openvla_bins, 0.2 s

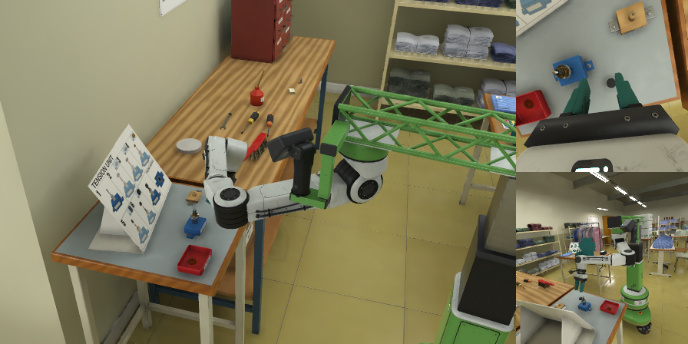R -159 87 1828, -37 70 61, 38 -49 78, 46. Base. Camera 1171, 3 -84 -54

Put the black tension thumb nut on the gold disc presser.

135 143 145 116 144 103 124 128 128 128
